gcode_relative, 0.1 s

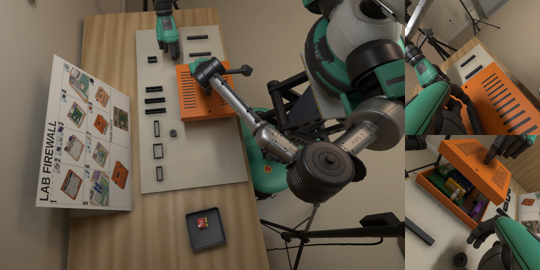R 543 -235 61, 0 0 -100, -9 100 0, 40, tips 15 19 124, 23 74 126, 7 74 125, -10 40 66, -22 39 59. L 446 -11 144, -1 3 -100, 1 100 3, 36, tips 15 -12 125, 15 -81 125, 6 -45 62, -10 -42 56, -22 -42 51. Base. Camera 545 455 850, -8 -38 -92, -99 13 4

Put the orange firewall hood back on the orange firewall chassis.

T2 G91 G1 X-0.1 Y-11.2 Z-3.5 A0.0 B0.0 C0.0 S20.2
